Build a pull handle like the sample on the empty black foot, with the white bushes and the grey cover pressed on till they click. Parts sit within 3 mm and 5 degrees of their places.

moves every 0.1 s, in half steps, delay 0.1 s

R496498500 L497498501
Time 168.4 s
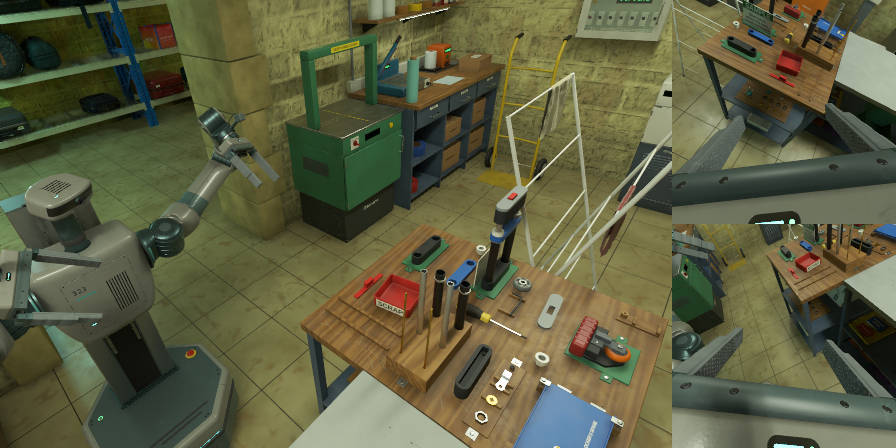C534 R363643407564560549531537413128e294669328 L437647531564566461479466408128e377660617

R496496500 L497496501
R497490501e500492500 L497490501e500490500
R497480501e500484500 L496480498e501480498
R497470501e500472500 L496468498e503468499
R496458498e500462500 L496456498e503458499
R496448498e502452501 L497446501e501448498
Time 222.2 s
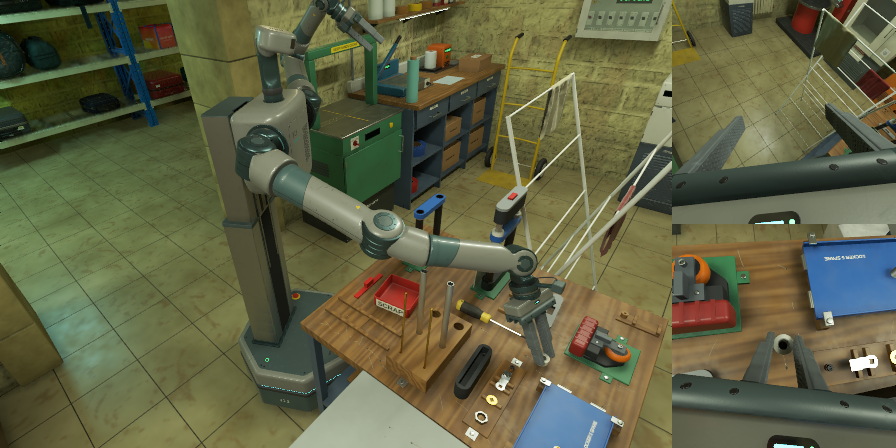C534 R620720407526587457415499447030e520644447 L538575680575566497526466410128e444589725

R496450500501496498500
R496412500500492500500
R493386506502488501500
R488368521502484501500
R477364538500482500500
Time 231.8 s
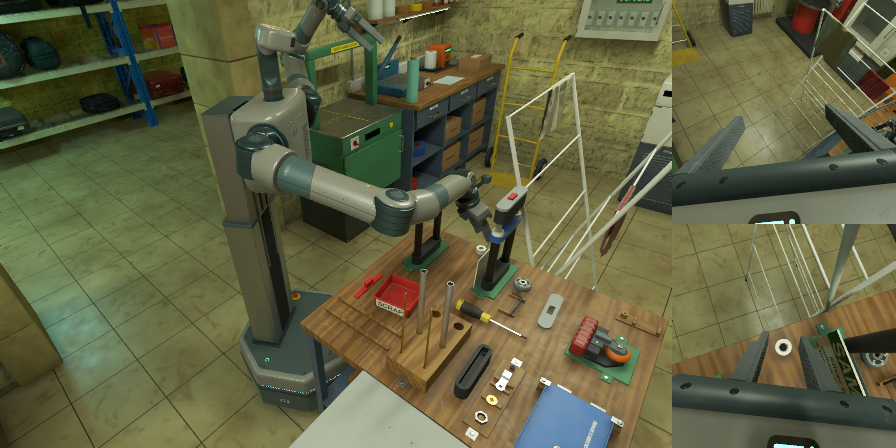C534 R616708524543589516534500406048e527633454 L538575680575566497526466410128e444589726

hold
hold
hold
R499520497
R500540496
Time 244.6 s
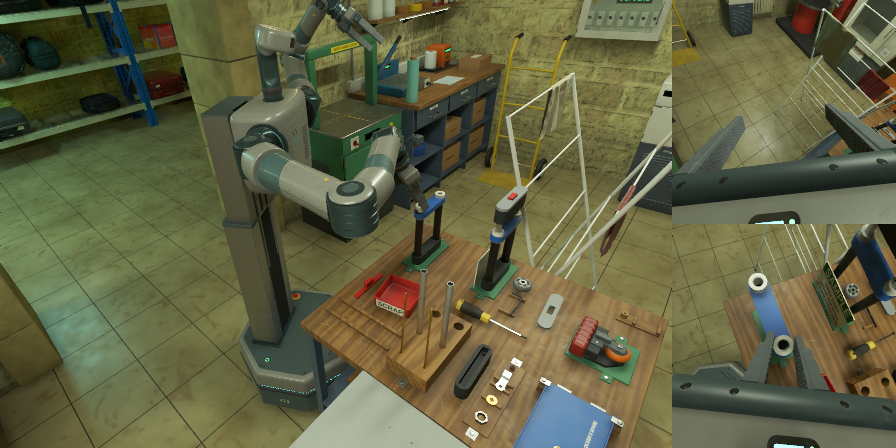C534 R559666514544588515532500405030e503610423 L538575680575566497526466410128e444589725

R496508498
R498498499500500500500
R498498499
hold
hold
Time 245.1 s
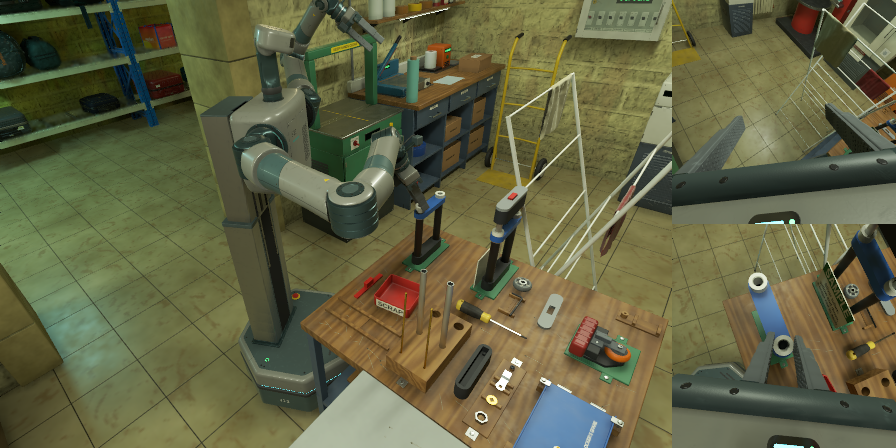C534 R559667514545588515532500405030e503610423 L538575680575566497526466410128e444589726

hold
hold
hold
R497492497499500502500
R497488497
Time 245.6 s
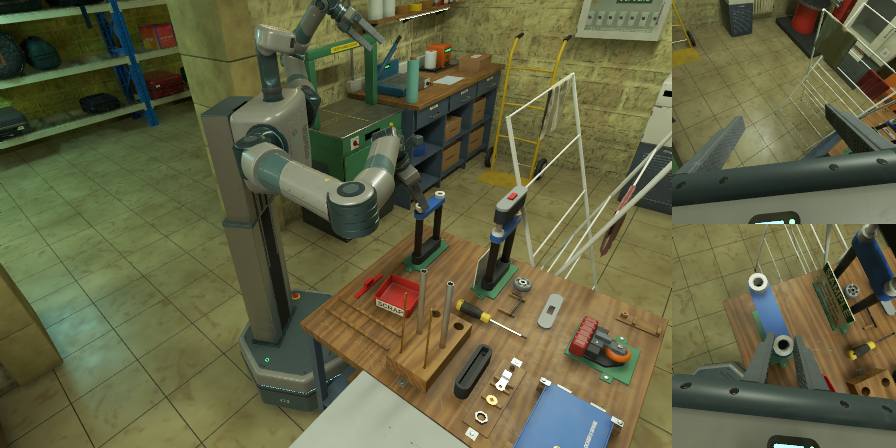C534 R559667514544588515532500405030e503610423 L538575680575566497526466410128e444589725

hold
R496492498
hold
hold
hold
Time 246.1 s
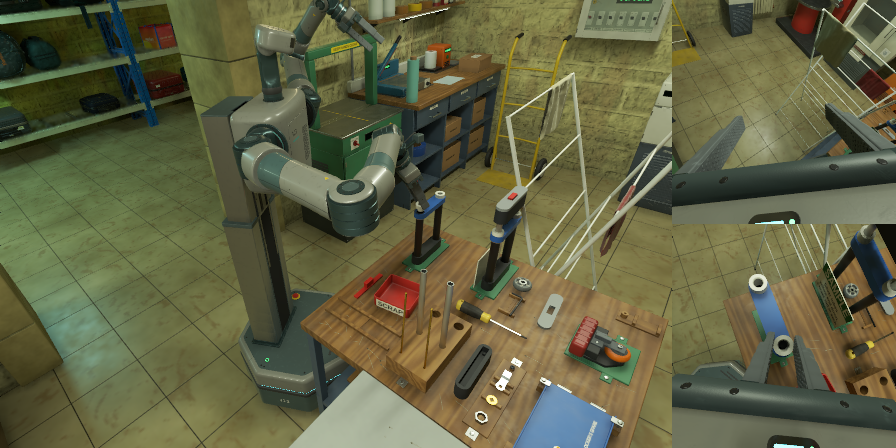C534 R559665514544589515532500405030e503609423 L538575680575566497526466410128e444589725

hold
R497500501
R499504502
R499508502
R499510502
R498510499
R496510498
hold
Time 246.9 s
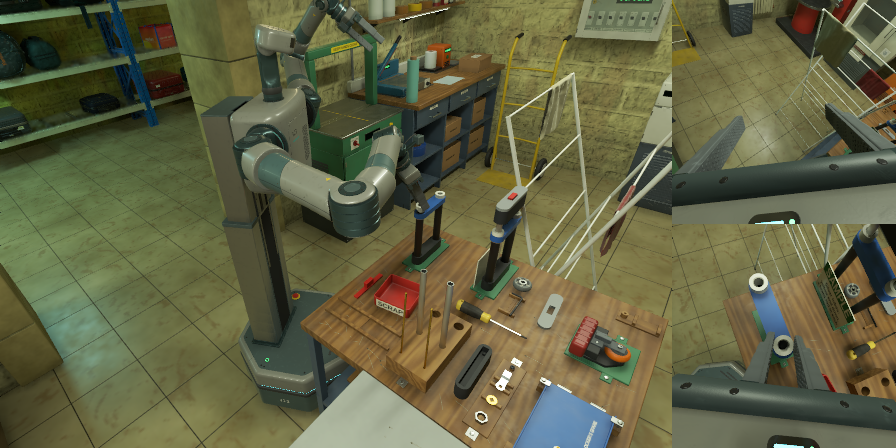C534 R560667514544589514532500405030e504610424 L538575680575566497526466410128e444589725

R496508498
R499498497500500500500
hold
hold
hold
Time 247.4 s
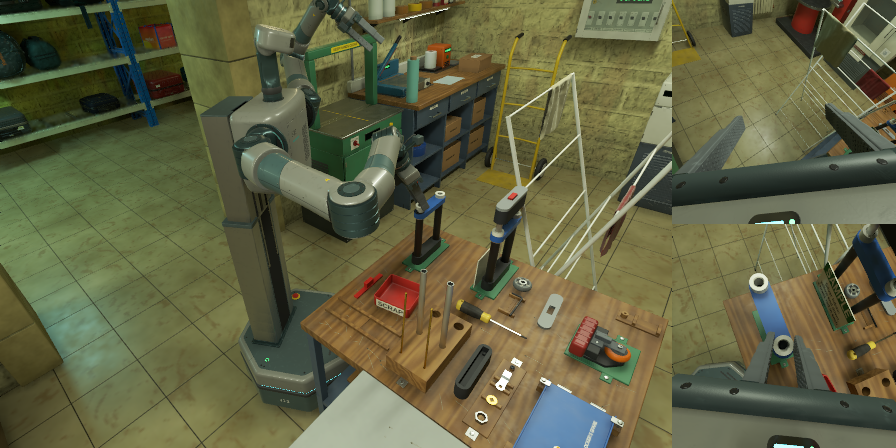C534 R560667514544589515532500405030e504610424 L538575680575566497526466410128e444589726

hold
hold
R496492500
R496488498
R496488498
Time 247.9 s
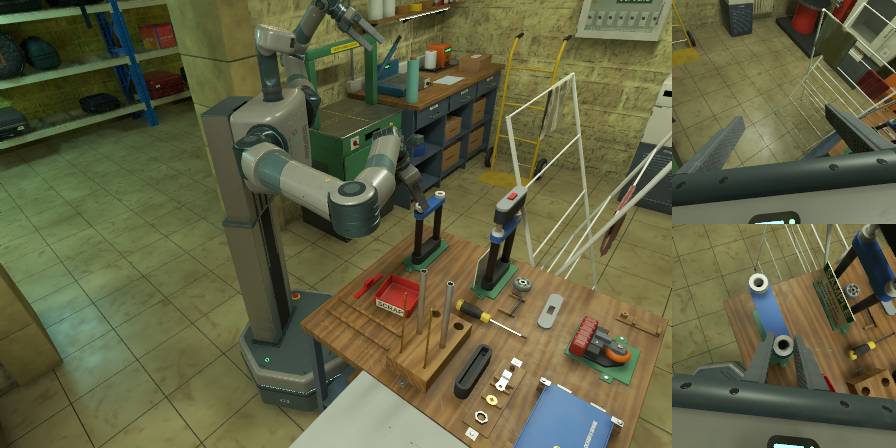C534 R560666514544589515532500405030e504610424 L538575680575566497526466410128e444589725

hold
hold
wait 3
R495502498
R494506499
R494510499
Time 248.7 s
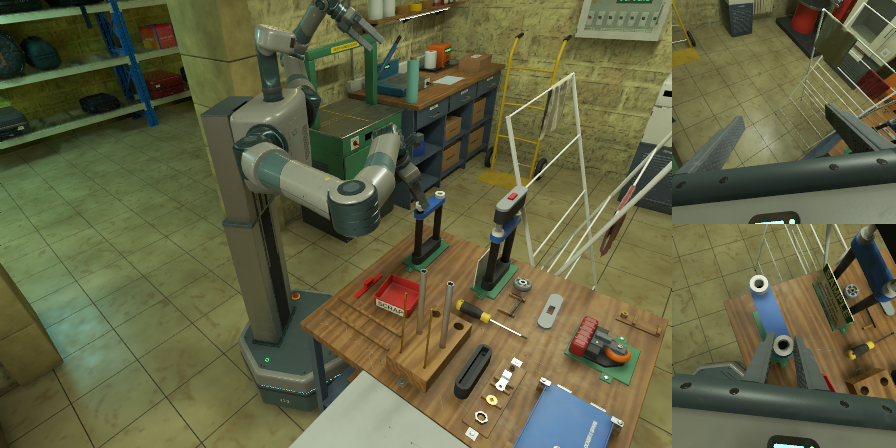C534 R559665514544589515532500405030e504609424 L538575680575566497526466410128e444589725

R494510499
R496512498
R496510498
hold
R499498497
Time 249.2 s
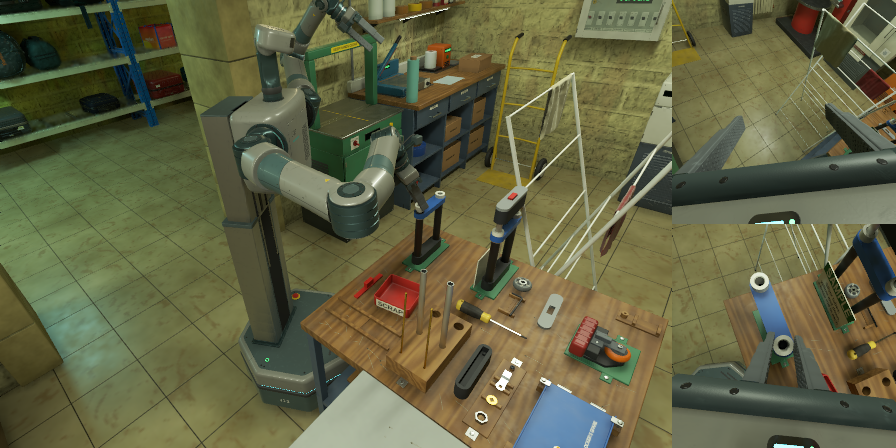C534 R559666514544588515532500405030e504611423 L537575680575566497526466410128e444589726

R499498497
hold
hold
hold
hold
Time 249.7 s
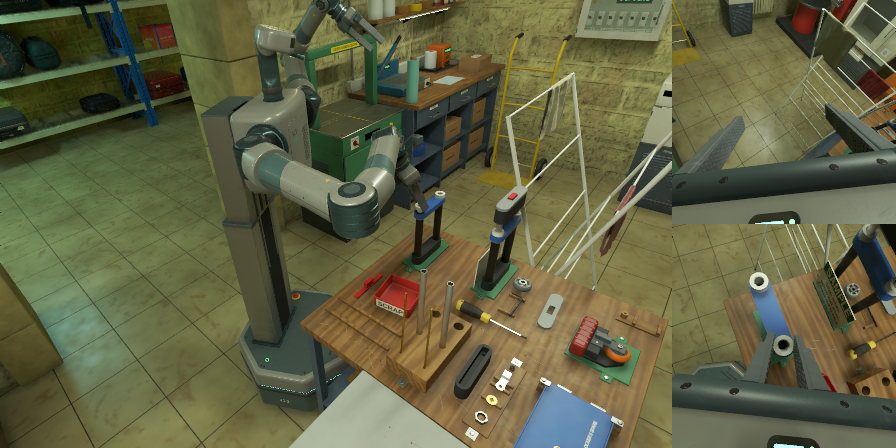C534 R559666514544589515532500405030e504610423 L538575680575566497526466410128e444589726

hold
R496496498499500502500
R496492498498500504500
R497492497494500508500
R497492497493500512500
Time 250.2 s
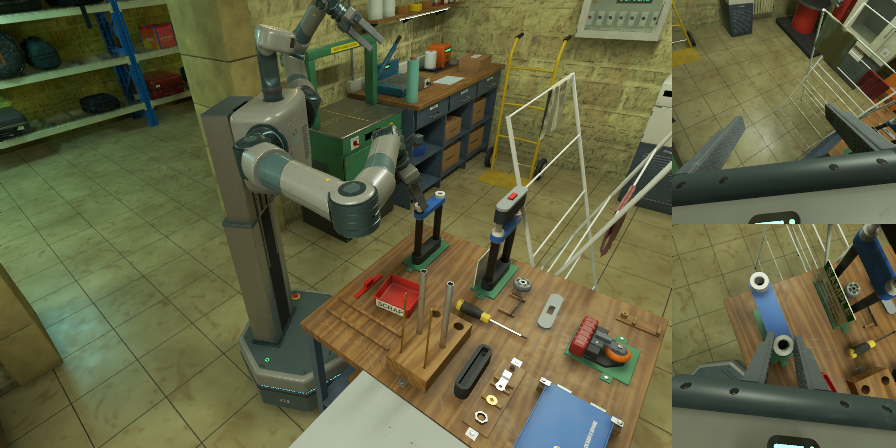C534 R559666514543589514532500405030e504610424 L538575680575566497526466410128e444589725

R499494497490500513500
R497496497490500513500
hold
hold
hold
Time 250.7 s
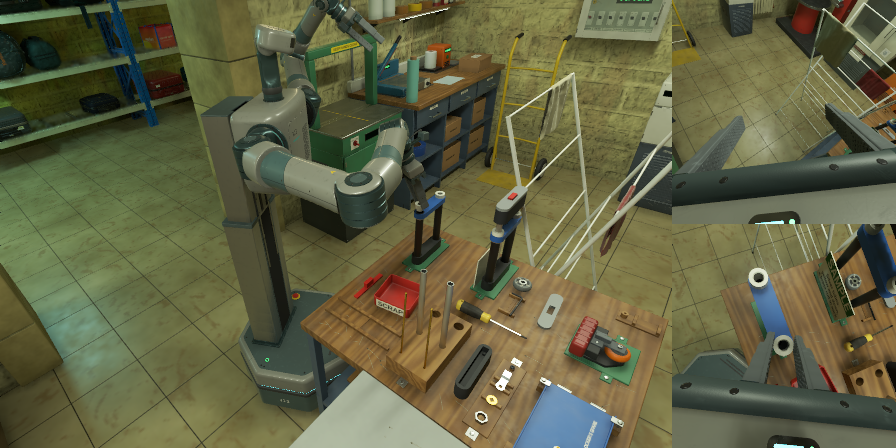C534 R559665514535593509532497405030e508607427 L538575680575566497526466410128e444589725

hold
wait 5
R499500497
R501502498
hold
R498504499
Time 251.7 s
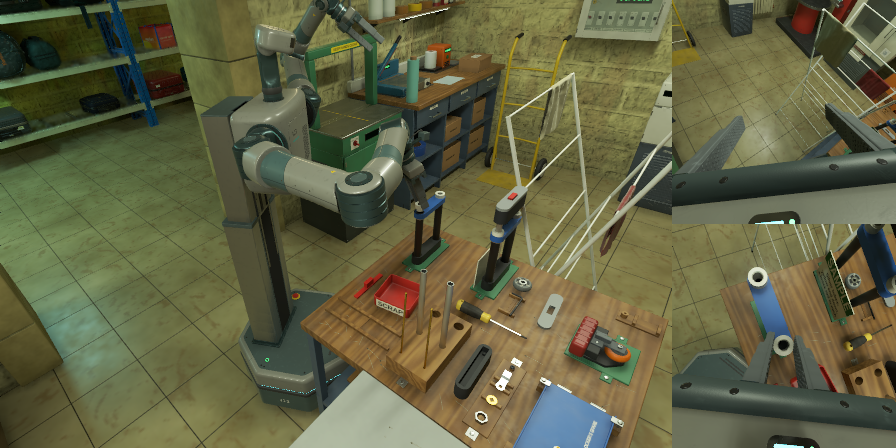C534 R559666514535593509532497405030e508607428 L538575680575566497526466410128e444589725

R496504498
R496506498
R496506498
R496508498
R496508498
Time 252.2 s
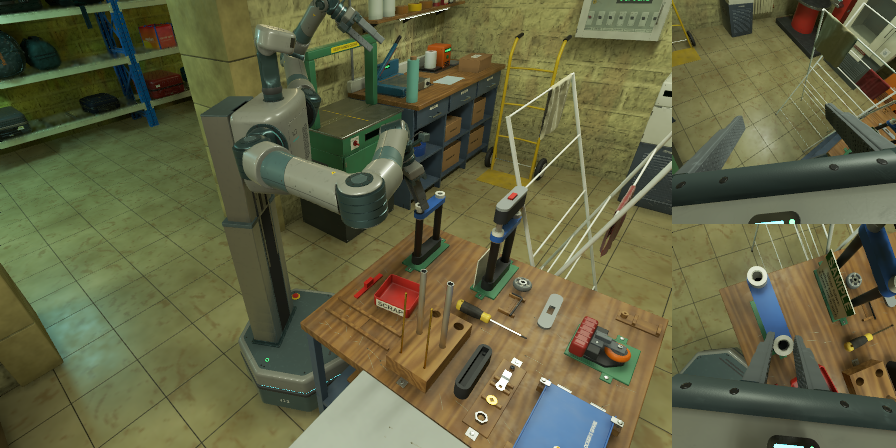C534 R559667514535593509532497405030e508607428 L538575680575566497526466410128e444589725

R498508499
hold
hold
hold
hold
